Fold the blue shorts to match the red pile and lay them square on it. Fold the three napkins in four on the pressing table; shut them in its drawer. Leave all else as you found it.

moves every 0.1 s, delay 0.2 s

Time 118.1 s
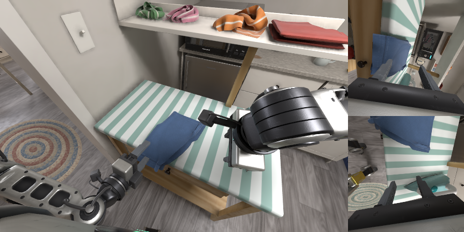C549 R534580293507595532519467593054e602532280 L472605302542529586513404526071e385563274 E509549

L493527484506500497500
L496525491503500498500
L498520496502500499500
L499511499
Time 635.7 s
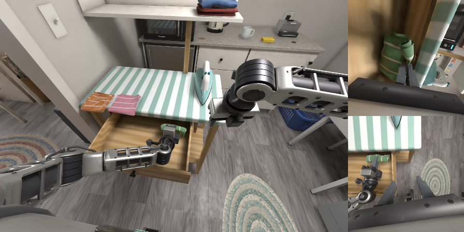C549 R536585319504595530600495503054e602535279 L497636353520542589509409541004e423586283 E509549

L499504490494500501500
L498504490493500501500
L498504491493500501500
L499504493494500501500
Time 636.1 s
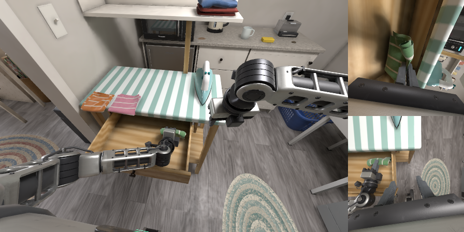C549 R536585319504595530600495503054e602535279 L496638348518550584511414549004e421586282 E509549

L499503495496500501500
L500502496497500501500
L500502498
hold
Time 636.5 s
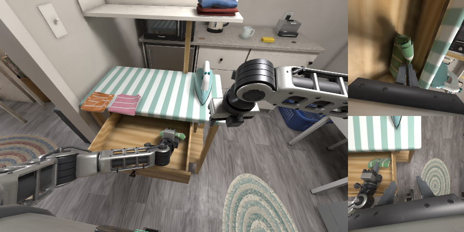C549 R536585319504595530600495503054e602535279 L495639345518557580512418556004e420586282 E509549

hold
hold
L500500499498500500500
L499501498496500501500
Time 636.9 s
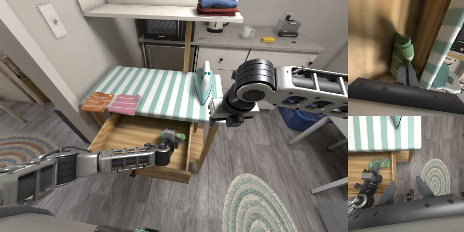C549 R536585319504595530600495503054e602535279 L495640345517558580512418556004e420586282 E509549

L498502497495500501500e499496505
L499503495494500501500
L499504494492500502500
L499504494491500502500
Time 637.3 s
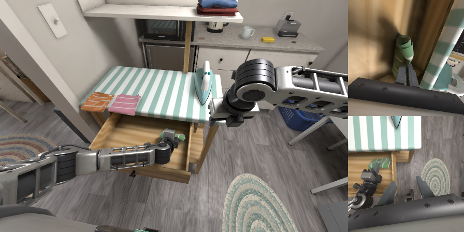C549 R536585319504595530600495503054e602535279 L495640344517563576513422561004e419585283 E509549

L498505494491500502500
L498506494492500502500
L499507493492500502500
L499507493491500502500
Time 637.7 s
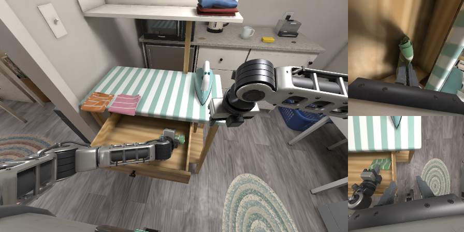C549 R536585319504595530600495503054e602535279 L494642341515572568515431571004e419584285 E509549

L498508493491500502500
L498509493491500502500
L499509493492500502500
L499508494493500501500
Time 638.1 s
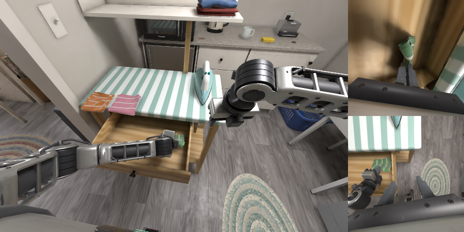C549 R536585319504595530600495503054e602535279 L494646338512581558517441579004e420583286 E509549

L499507495494500501500
L499506497496500501500
L500503498
L500501499499500500500
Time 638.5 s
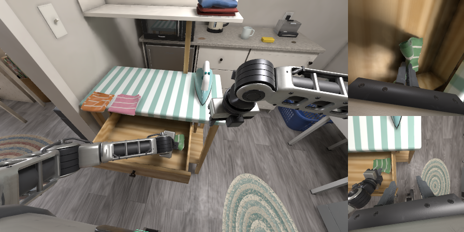C549 R536585319504595530600495503054e602535279 L493649335511586549519450584004e421583287 E509549

hold
hold
L500500499499500500500
L500502497498500500500
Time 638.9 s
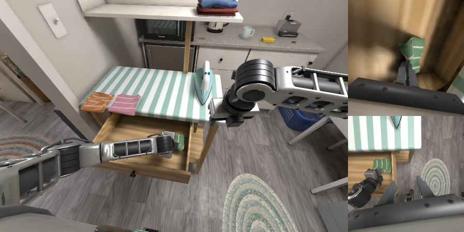C549 R536585319504595530600495503054e602535279 L493650335511587548519451585004e421583287 E509549

L500504495496500501500
L499505493495500501500
L499505493494500501500
L499507494494500501500
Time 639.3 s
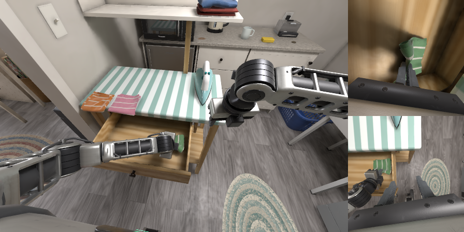C549 R536585319504595530600495503054e602535279 L493651333510589545519454587004e422583287 E509549

L500507495494500501500
L499507496495500501500
L499505497496500501500
L500504498497500501500
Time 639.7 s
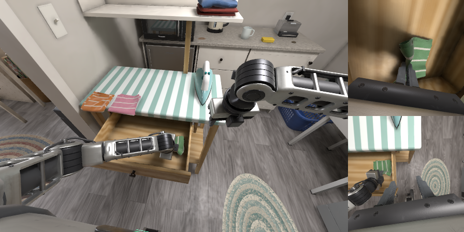C549 R536585319504595530600495503054e602535279 L493654331509593537520462591004e423583287 E509549

hold
L500501500
hold
hold
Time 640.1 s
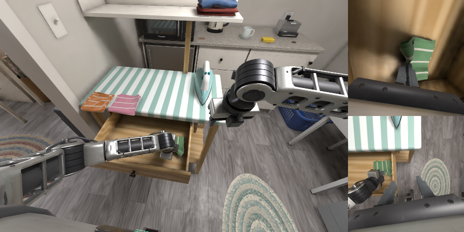C549 R536585319504595530600495503054e602535279 L493655330507594534520465592004e424583288 E509549

L500500503500500500512
L501499506500500500528
L502498508
L502498508500500500517
L501497508
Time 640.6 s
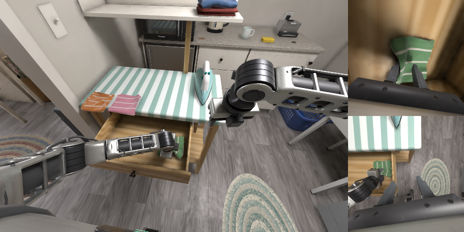C549 R536585319504595530600495503054e602535279 L493655332508594534520465592032e424583288 E509549

L501497508
L501498505
hold
hold
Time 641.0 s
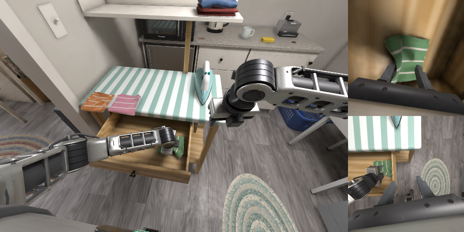C549 R536585319504595530600495503054e602535279 L494654336507594534520465592049e426582289 E509549

L500501497499500501506
L500501494498500501513
L499500491
L498500488499500500504
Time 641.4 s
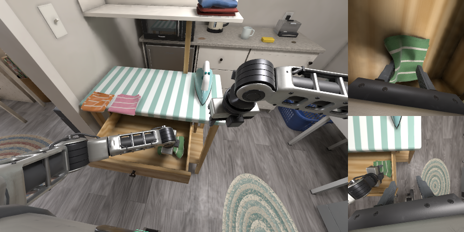C549 R536585319504595530600495503054e602535279 L494654335507594533520466592062e426582290 E509549

L498499488
L498497490499500501500
L499493494e496496503
L500488496
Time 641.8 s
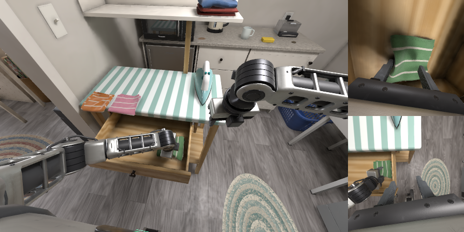C549 R536585319504595530600495503054e602535279 L493654330507595532520468593066e424583288 E509549

L500485499
L499485499500500499500
L499485501502500499500
L499486501503500500500
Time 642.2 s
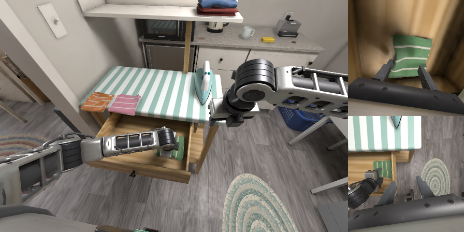C549 R536585319504595530600495503054e602535279 L493648328506595531520468593066e423581290 E509549

L500486502504500499500
L499486502504500499497
L498487502503500500500
L499489503503500500500
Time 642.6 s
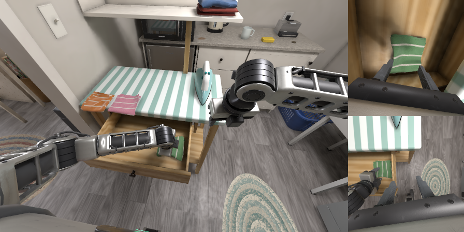C549 R536585319504595530600495503054e602535279 L492642329508593536520463591066e420580290 E509549

L499491503502500499500
L499494502502500499500
hold
hold
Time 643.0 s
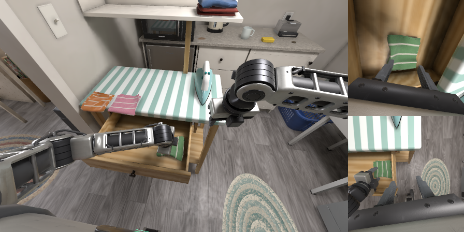C549 R536585319504595530600495503054e602535279 L492637330508592539520460589063e418578290 E509549

L500500500
hold
L500499500
L498496502502500500500
L495491505505500499500
L492486507509499498500
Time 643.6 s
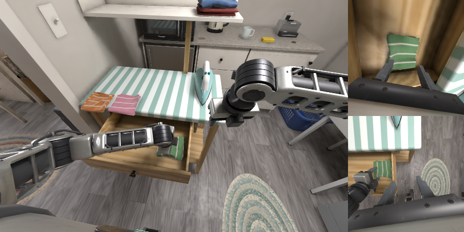C549 R536585319504595530600495503054e602535279 L492637330509591540520459589063e418578290 E509549

L488483509511499498497
L484482511513499497500
L481483513514499497500
L479487514514499497500
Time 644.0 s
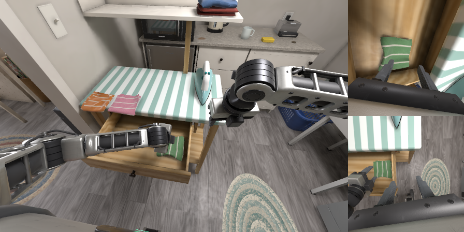C549 R536585319504595530600495503054e602535279 L488631333510586551518448584060e413577289 E509549

L477490514514499498500
L473491513514500498500
L468492513513500498500
L465492514513499497500
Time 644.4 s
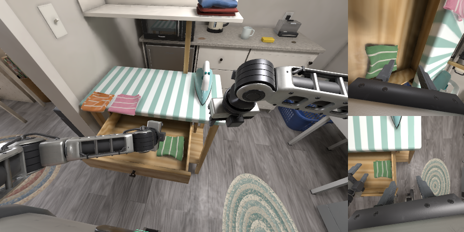C549 R536585319504595530600495503054e602535279 L479625339513572568514431571060e403574284 E509549

L463493514513499497497e475485484
L462494514513499498500e477485485
L461495514513499498500
L462495514513499498500
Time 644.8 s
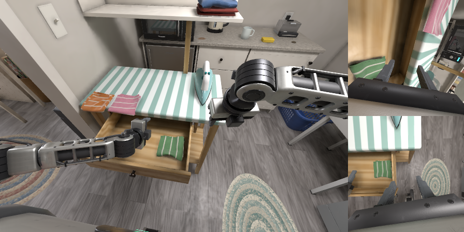C549 R536585319504595530600495503054e602535279 L464621345515557581510418556058e391568277 E509549

L463496514513499498500
L464498513511500498500
L465499513510500498497
L467501513509500498497
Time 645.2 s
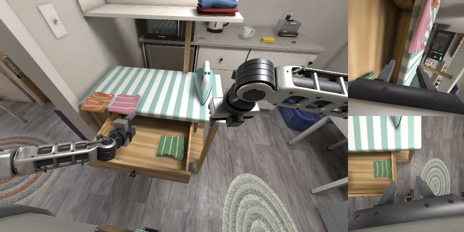C549 R536584319504595530600495503054e602535279 L447619351515539591507408539057e383564270 E509549

L471502511508500499500
L477502509506499499500
L484502506504500499500
L492501503502500500500
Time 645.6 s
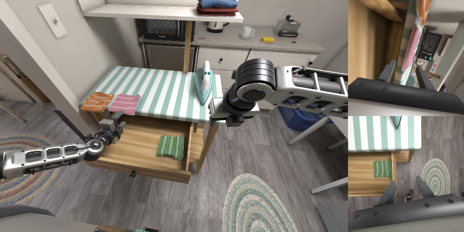C549 R536584319504595530600495503054e602535279 L433619357516526595505403525054e381562266 E509549

hold
hold
L501499502
L501499505
